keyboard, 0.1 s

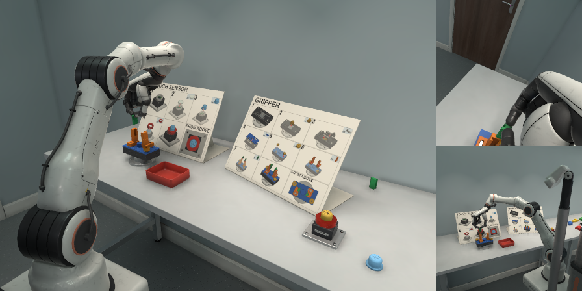R -336 342 1166, -18 97 -15, -75 -4 66, 0, tips 24 51 155, 26 78 157, 9 64 89, -14 61 80, -31 59 73. Base. Camera 521, 0 37 93, 100 1 0

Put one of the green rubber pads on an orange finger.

> s2
